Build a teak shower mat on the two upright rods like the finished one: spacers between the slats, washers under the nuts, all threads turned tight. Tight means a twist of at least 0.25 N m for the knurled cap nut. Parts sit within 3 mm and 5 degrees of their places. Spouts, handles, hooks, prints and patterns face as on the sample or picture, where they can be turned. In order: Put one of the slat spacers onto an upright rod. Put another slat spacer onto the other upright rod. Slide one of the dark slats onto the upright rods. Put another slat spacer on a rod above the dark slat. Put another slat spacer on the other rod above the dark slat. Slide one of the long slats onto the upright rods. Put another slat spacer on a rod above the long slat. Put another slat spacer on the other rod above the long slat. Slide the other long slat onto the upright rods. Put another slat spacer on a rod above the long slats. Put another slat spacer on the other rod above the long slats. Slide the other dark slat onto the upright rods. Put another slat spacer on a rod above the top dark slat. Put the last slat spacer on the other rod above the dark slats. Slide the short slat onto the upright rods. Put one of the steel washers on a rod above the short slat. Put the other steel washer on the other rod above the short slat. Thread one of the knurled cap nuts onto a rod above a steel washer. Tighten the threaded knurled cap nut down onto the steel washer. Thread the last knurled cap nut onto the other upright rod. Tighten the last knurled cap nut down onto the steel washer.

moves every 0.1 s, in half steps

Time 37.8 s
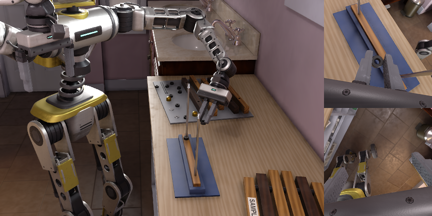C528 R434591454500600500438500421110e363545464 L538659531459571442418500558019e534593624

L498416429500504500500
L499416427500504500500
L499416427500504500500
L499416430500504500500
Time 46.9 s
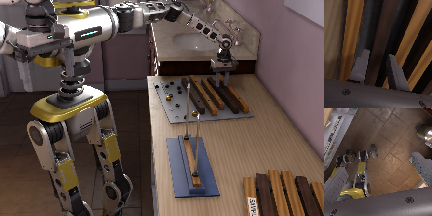C528 R434591454500600500438500421110e363545464 L574683661500600500403500477030e512591661

L497544510
L500536500
L501524498
L500512500
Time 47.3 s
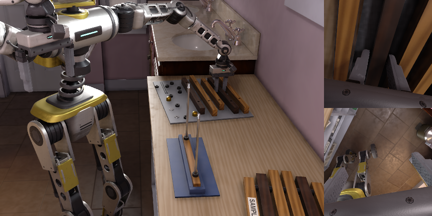C528 R434591454500600500438500421110e363545464 L573690663500600500403500476030e515593657

hold
L500502500
hold
hold
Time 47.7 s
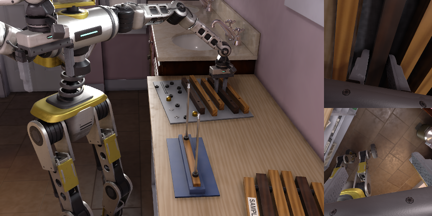C528 R434591454500600500438500421110e363545464 L573691663500600500403500477030e516593657

hold
L500500500500500500487
hold
hold
hold
L500500500500500500493
L500500500500500500504
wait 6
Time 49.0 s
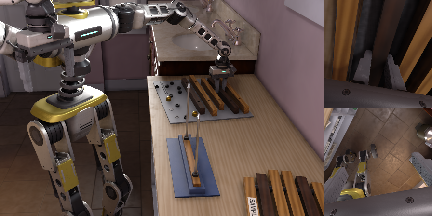C528 R434591454500600500438500421110e363545464 L573691663500600500403500477022e516593657

L500480500
L501456498
L508428493
L517408487
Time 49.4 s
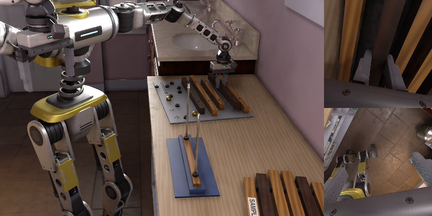C528 R434591454500600500438500421110e363545464 L574682662500600500403500477022e512591661

L535404476
L552410466
L562416459
L565418456
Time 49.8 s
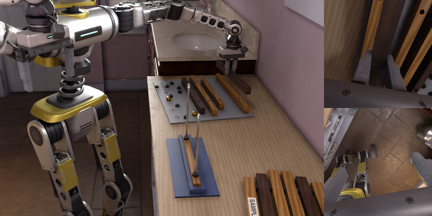C528 R434591454500600500438500421110e363545464 L584663656500600500403500476022e514589658

L563420455
L560420452
L556418447
L551416441500502500500
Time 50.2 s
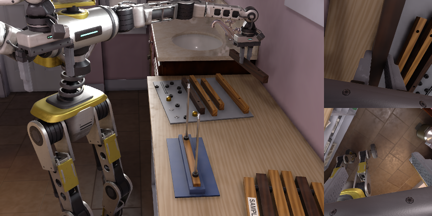C528 R434591454500600500438500421110e363545464 L597645645500600500403500476022e525586645

L537418433
L523422425501502498500
L505428419
L487436413500504500500
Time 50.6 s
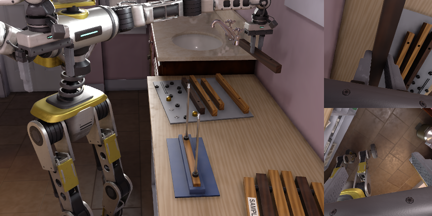C528 R434591454500600500438500421110e363545464 L603628629500600501403500478022e531580633

L465448412
L448460412497504500500
L433474416497504500500
L423484419499504502500
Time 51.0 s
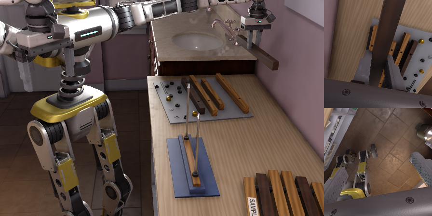C528 R434591454500600500438500421110e363545464 L593619610501600500402501481022e528577639

L417492424499504502500
L415498427499506502500e484500525
L411502429
L409504431499504502500
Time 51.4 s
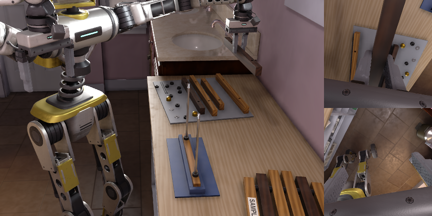C528 R434591454500600500438500421110e363546464 L574618594501600501401501484022e525578644

L409504431499504502500
L409504431499504502500
L408504430499504502500
L408504430499504502500
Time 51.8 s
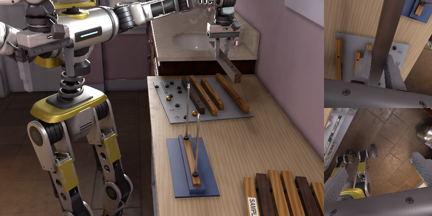C528 R434591454500600500438500421110e363545464 L555619579501600501401501487022e525578643

L409504431498504503500e513482472
L409504431498506503500
L409504431
L413506433499504502500
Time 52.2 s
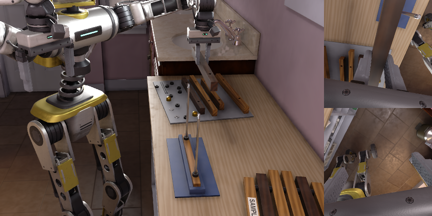C528 R434591454500600500438500421110e363545464 L536619564500600500400500490022e529574635

L424504442
L438502452499504502500e511480451
L458500466
L473500480
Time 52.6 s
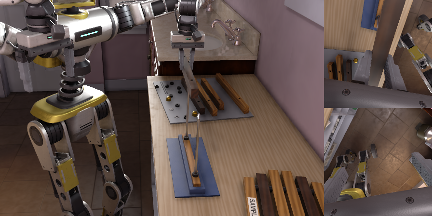C528 R434591454500600500438500421110e363545464 L522620554500600500400500493022e532570625

L485500489
L494500495
hold
hold
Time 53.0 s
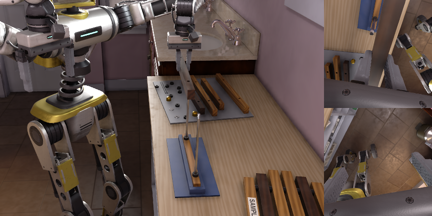C528 R434591454500600500438500421110e363545464 L520620552500600500400500493022e532570623

hold
L505502484
L510504463
L513506438
